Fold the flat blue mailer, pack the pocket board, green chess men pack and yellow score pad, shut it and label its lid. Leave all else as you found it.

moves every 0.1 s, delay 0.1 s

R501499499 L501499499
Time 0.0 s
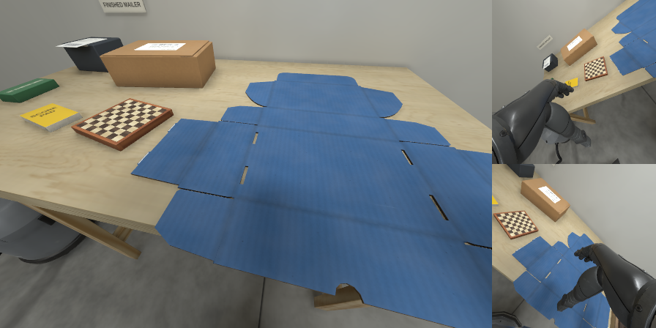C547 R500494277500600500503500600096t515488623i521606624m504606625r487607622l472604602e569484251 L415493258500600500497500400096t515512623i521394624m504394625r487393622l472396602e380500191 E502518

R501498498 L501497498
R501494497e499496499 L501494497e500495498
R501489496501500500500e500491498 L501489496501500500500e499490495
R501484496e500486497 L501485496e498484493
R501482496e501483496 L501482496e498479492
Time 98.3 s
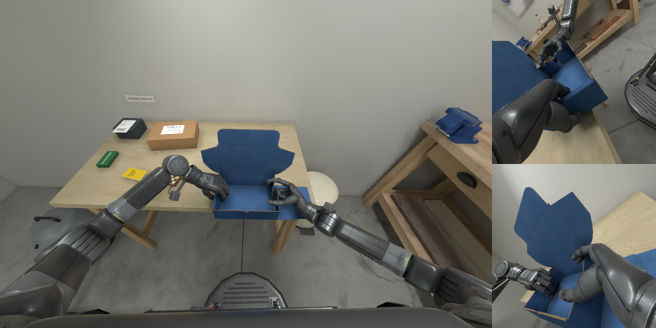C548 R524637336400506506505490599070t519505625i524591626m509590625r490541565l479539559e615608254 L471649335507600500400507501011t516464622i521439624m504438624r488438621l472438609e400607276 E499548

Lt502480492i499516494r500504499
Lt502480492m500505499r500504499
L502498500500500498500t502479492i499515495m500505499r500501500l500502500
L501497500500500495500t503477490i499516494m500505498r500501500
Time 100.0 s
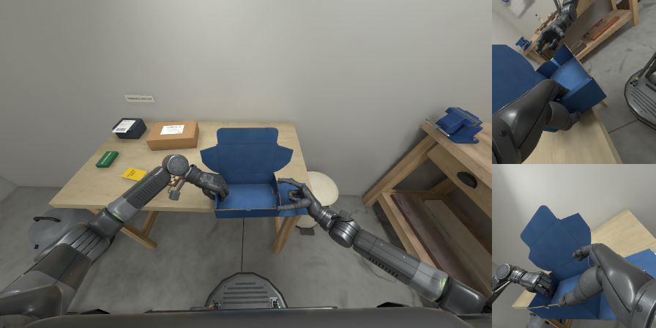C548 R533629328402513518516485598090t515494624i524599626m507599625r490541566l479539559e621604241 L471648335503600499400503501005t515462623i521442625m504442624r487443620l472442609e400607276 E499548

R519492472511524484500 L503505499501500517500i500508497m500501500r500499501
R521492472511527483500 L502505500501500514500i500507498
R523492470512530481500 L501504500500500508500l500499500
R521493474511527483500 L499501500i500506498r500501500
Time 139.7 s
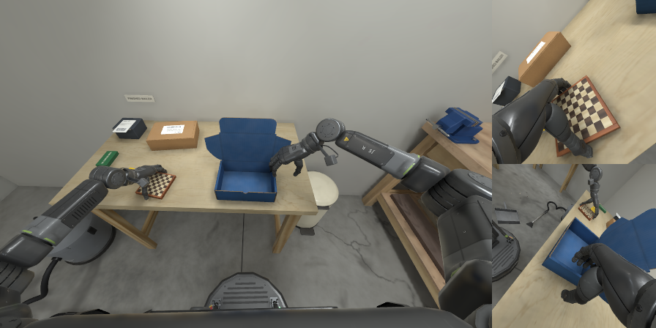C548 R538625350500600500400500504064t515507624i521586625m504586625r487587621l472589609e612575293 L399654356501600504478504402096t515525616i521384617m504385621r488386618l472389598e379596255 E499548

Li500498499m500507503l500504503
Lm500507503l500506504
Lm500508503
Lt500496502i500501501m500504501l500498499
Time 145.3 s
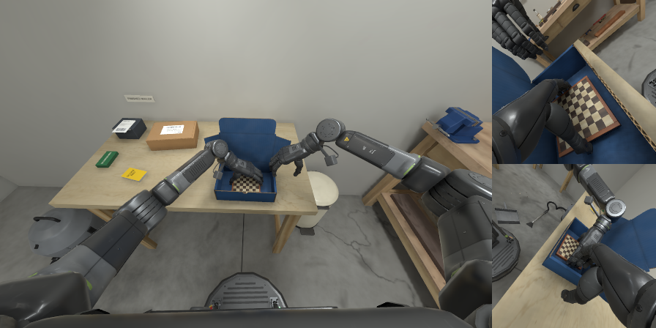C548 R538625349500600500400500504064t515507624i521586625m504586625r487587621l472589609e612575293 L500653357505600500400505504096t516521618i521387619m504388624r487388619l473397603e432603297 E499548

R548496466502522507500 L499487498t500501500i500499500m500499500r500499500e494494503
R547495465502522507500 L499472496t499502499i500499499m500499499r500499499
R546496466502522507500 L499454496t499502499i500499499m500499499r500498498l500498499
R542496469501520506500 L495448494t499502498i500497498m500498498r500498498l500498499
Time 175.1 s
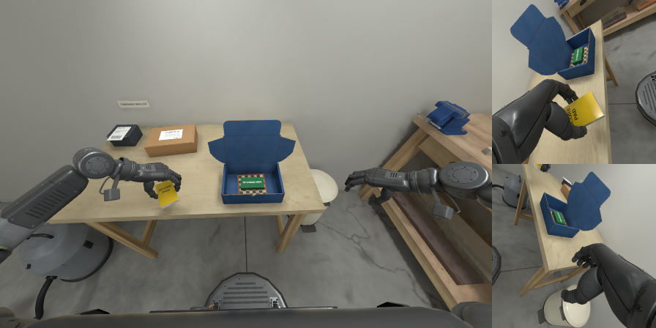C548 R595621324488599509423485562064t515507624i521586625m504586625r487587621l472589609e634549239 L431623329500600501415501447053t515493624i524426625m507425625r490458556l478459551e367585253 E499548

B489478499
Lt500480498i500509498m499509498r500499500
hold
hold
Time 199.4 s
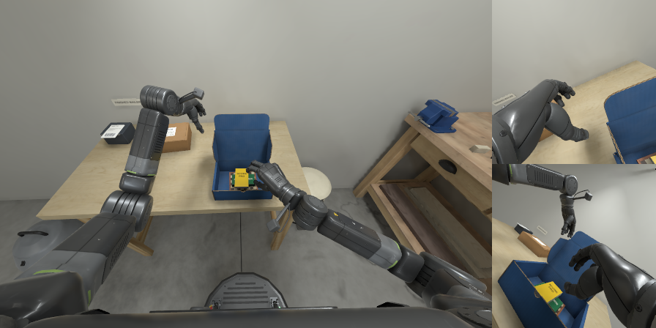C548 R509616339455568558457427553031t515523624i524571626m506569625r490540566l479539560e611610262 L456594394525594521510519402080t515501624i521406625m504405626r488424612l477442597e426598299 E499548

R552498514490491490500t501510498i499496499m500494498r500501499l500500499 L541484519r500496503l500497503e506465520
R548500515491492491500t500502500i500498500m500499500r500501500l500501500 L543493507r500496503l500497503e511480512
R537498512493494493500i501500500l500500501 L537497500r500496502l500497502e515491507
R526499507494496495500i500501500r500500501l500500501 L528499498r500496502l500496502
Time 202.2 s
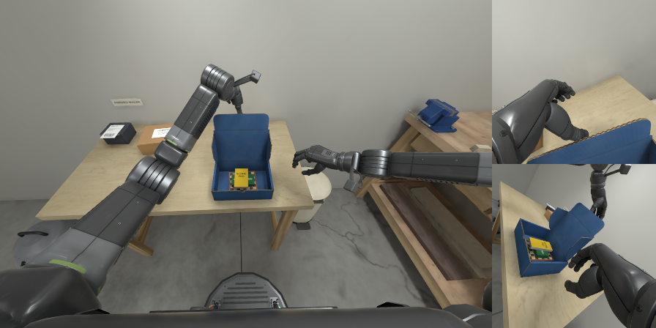C548 R550617349467591526428458556026t515526624i524567625m506567625r490540566l479539560e627540275 L494586399524595520509519402080t515501624i521406625m504405626r488405622l473408608e443583309 E499548

R490502538497493495500e466484545 L501494446498502502500e474508495
R486503551496490493500e454484554 L502504443497504504500t500501500e468503495
R485504553496490493500e450492552 L503511443496506506500t500502500l499499500e469497497
R486504551496490493500e449501546 L504518444496506508500l499499500e476501495
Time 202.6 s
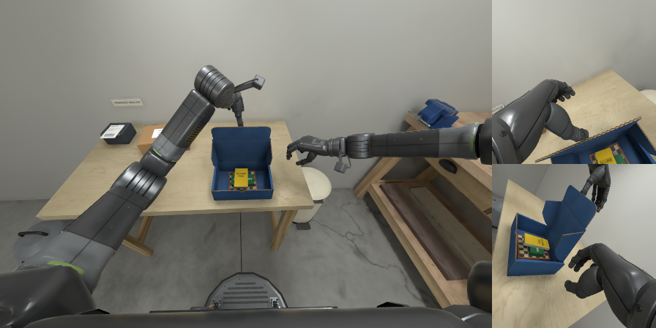C548 R547618364470593519421465549026t515526624i524567625m506567625r490540566l479539560e616535290 L495584378522596517504516401080t515500625i521406625m504405626r488405622l473406607e434586308 E499548

R486504547497490494500e452512540 L505523445496506508500t499504499l500499500e486509493
R481504540498491495500e457521534 L506529447495506508500t498504499
R474506531498491496500e460526528 L505534451495507508500t497505499
R464507520499491497500e465527522 L505541456495506509500
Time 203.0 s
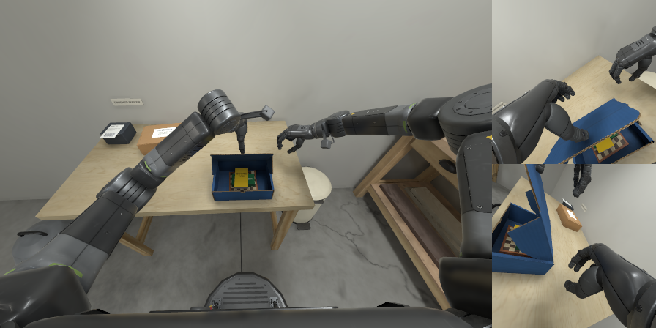C548 R540621381475596511412473539026t515526624i524567625m506567625r490540566l479539560e597538306 L497594357512599510495511401081t515501624i521405625m504405626r488405622l473405607e427589304 E499548

R457509510500491498500e468524517 L504544461496506509500
R451510503501492499500e473526514 L503548466497505507500t500502499
R449511498501492499500 L502550470499504505500t502500500
R448511496500492500500 L501552476501502502500t504498500
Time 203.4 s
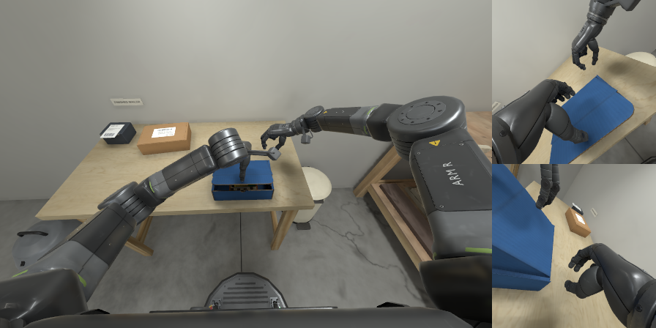C548 R524624385477597507407476528026t515526624i524567625m506567625r490540566l479539560e584547313 L499612343502600505487505401082t513503624i521405625m504405626r488405622l473405607e425597299 E499548

R449511496500492500500e464522510 L500551481504501500500t504497501
R454514495500493500500 L499546487508500499500t505497501e488525470
R461518493501494500500 L499536492512500498500t503497501e489522472
R469522491501495500500e477526503 L500523495516500498500t501499500
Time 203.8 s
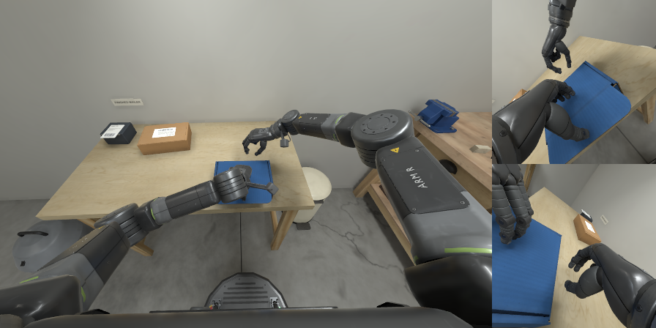C548 R505631383476597504405476519026t515526624i524567625m506567625r490540566l479539560e572556317 L499631337502599512486512402079t518500625i521405625m504405626r488405622l473405607e422608290 E499548

R477522491501496500500 L499512497517500497500t497501500
R488515493 L499508499518499497500t495503499
L498508502518499497500t493503499
L498508504517500498500t492502499
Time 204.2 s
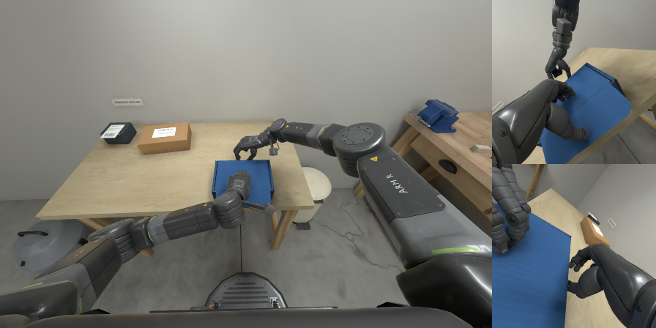C548 R497638381476597504404476514026t515526624i524567625m506567625r490540566l479539560e564564317 L499636337505594534487534407081t516501624i521405625m504405626r488405622l473405607e418613282 E499548

L498506504514500498500t493501499
L498501498505500500500t496499500
L498496489498500501500t499497501
L497498478506500499500t503495502e494505489
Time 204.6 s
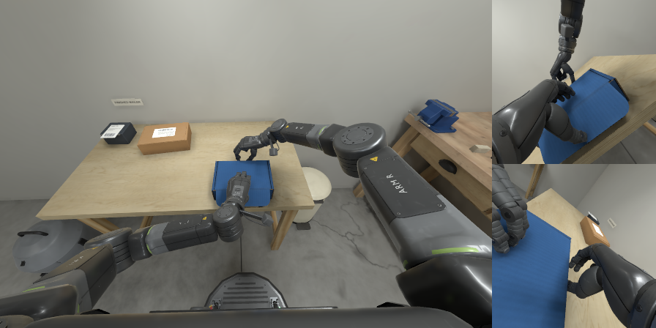C548 R497638381476597504404476514026t515526624i524567625m506567625r490540566l479539560e565564317 L499637337506589545487545412082t511502624i521405625m504405626r488405622l473405607e416616277 E499548

L496501469519500497500t506496502e489510476
L497497473520500497500t509498501
L498488484513500498500t509502499
L499483498502499500500t502503498
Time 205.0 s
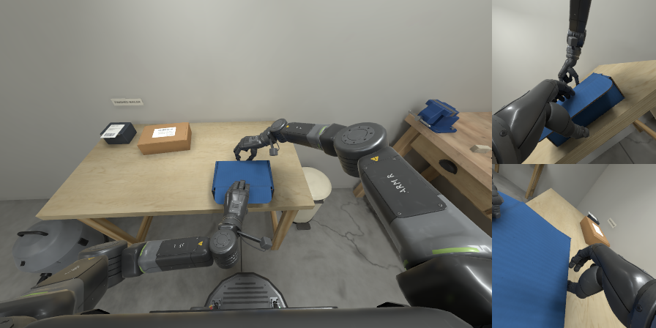C548 R497638381476597504404476514026t515526624i524567625m506567625r490540566l479539560e565564317 L498635328509579561489561422078t519498626i521405625m504404626r488405622l473406607e413619271 E499548

L500486503495500501500t496503499m499502499
L501490503494500501500t494502500m499503499
L500495501
hold
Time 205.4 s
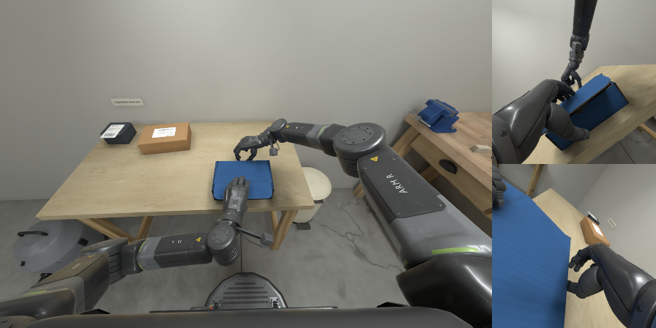C548 R497638381476597504404476514026t515526624i524567625m506567625r490540566l479539560e565564317 L498631328508582557488558419080t516501625i521405625m503406625r488405622l473406607e413618272 E499548

Lm501499500
Lm501498501
Lm501497502
L501499499
R501499500 L502499499
Lm500502499
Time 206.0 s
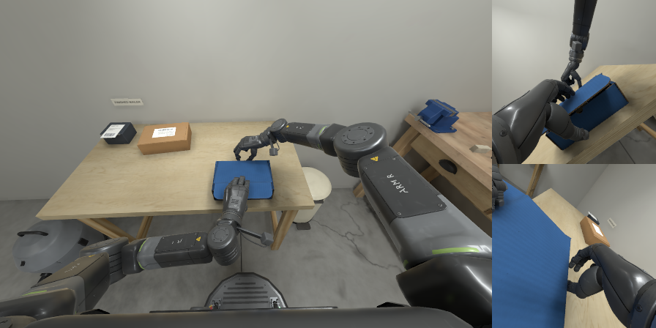C548 R497638381476597504404476514026t515526624i524567625m506567625r490540566l479539560e565564317 L498631328508582557489558419082t515501625i521405625m504403626r488405622l473406607e413618272 E499548

R501499499
Lm499504498
Lm499504498
hold
L500497505492500501500m499502500e505500503
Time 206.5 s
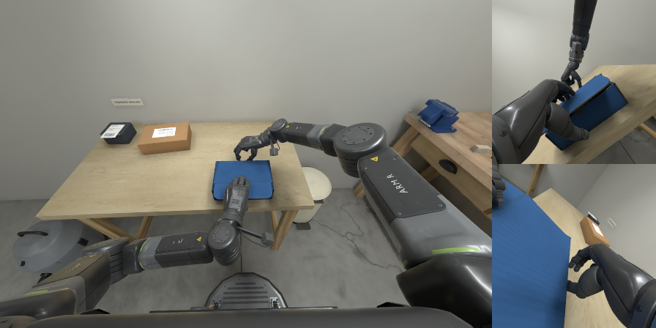C548 R497638381476597504404476514026t515526624i524567625m506567625r490540566l479539560e565564317 L499631328508582557489558419080t515501625i521405625m504407624r488405622l473406607e414618272 E499548

R500498498 L500492514477500504500m500499501e516498515
L501488519470500505500m500498502e522492526
R499500497 L503491519475501504500m501494502
Rt502500500 L502495516m502486501
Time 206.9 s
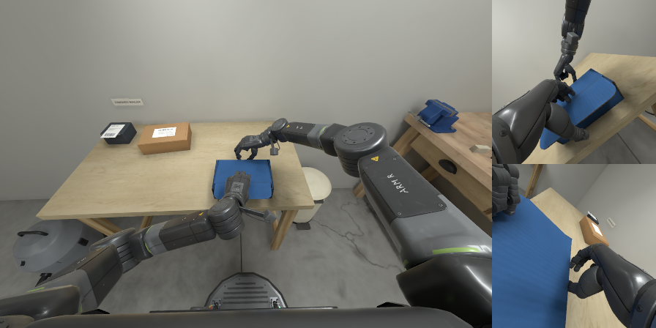C548 R498638381476597504404476514026t514526624i523567625m506567625r490540566l479539560e565564317 L499629332504594533487533407077t515501625i521405625m504413625r488405622l473406607e419617277 E499548

Rt502500500 L501497510503500499500m502487500
L499495506512500498500m501491500
L498494506514500498500t500494500m499500500
L499493509511500498500t500490500m499506500
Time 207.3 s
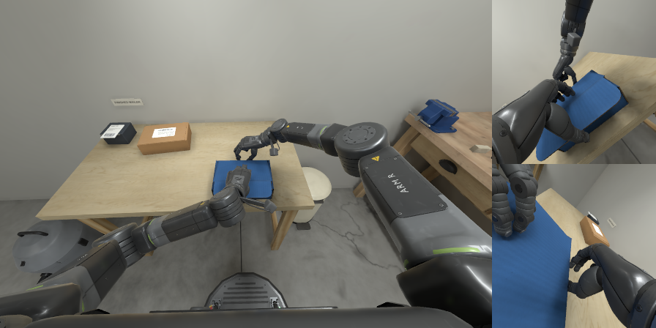C548 R497638381476597504404476514026t514527624i523567625m506567625r490540566l479539560e565564317 L499627336505594535486535407089t515506624i521405625m505398625r488405622l473406607e420616280 E499548

Rt503500500 L499494512509500499500t499486500m499506500
L498495515507500499500t498485500
Rt503499500 L498496516t498491501
L498498519499500500500t498499502m500501500
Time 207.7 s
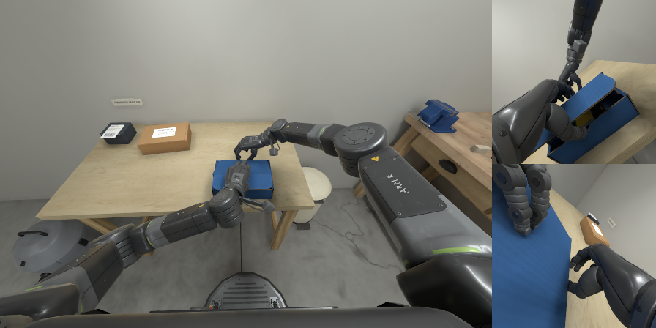C548 R497638381476597504404476514025t514527624i523567625m506567625r490540566l479539560e565564317 L499625341507589545487545412074t515493624i521404625m504404625r488405622l473406607e418616279 E499548

Ri501500500 L499501522495500501500t500506502i500503501e503491514
L499506523492499502500t502505502i500507502m500503501e504489516
Rt505499500 L499510521489499502500t503504501i500511502m499508501r500501500e506490515
Rt505499501i502500500 L499513519484500503500t503496502i500515502m499513501r500504500
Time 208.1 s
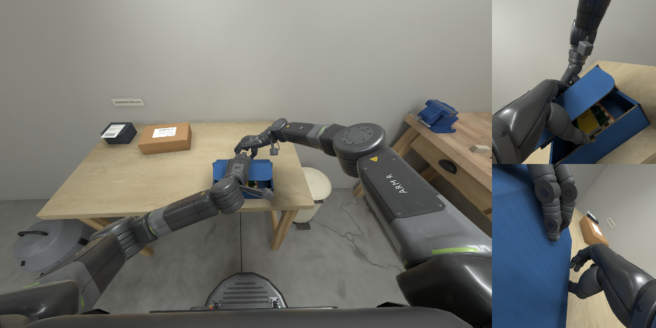C548 R498638382477597505404476515026t513527624i523567625m506567625r490540566l479539560e565564318 L499623349506590542487543411096t514509624i521397624m504399625r488402621l473406607e420613284 E499548

Rt506499501 L500515517478500504500t503483503r500507501l499498499
L501517512477499504500
Rt505499500 L501515504481499503500t495483503r500503501
L500512497t494491501i500512502m500509501l500498499
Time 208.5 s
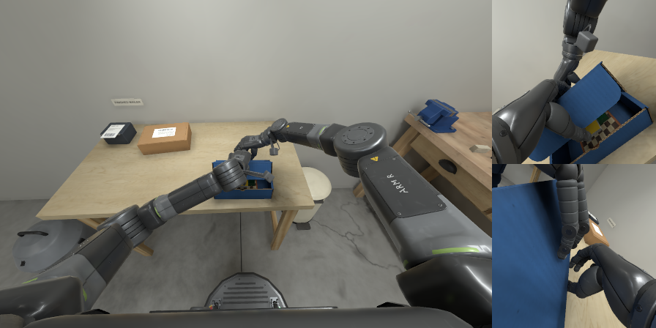C548 R497638381476597504404476514026t516526625i524567625m506567625r490540566l479539560e565564317 L499626353503597524486524404084t518504625i521404625m503406625r488407622l473406607e423609289 E499548

L499510493496500501500t495491501m500505501r500498500
Rt503499500 L498509492502500500500t498490501i500503500m500501500
L498510491504500500500t499490501
L499509490500500500500t499490501i500502500m500501500
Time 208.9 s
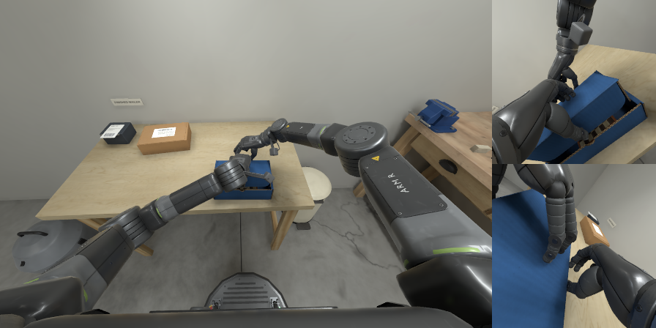C548 R497638381476597504404476514026t516526624i525567625m506567625r490540566l479539560e565564317 L499629351503598522486522403076t514500625i521409626m503409625r487406622l473406607e424610289 E499548

Rt502500500 L501506489493500501500
Rt501500500i499501500 L502503490490500502500
L502501493492501501500
Rt500500501i499500500
